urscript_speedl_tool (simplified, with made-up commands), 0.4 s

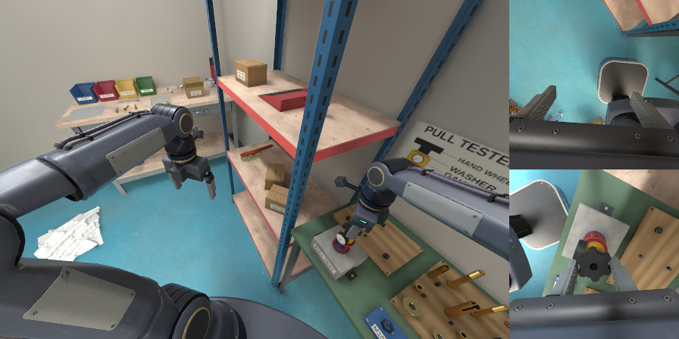R 300 488 282, 0 100 0, 59 0 81, 47. L -181 399 358, 0 100 0, 95 0 -33, 110. Base. Camera 666, 0 66 75, 100 0 0

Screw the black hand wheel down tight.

right: speedl(in_tool([0.001, 0.000, 0.001, 0.01, 0.00, 2.10]), a=5)
right: rq_move(164)
left: speedl(in_tool([0.000, 0.000, 0.000, 0.00, 0.00, 0.00]), a=5)
left: rq_move(0)
set_base([0.000, 0.000, 0.000])
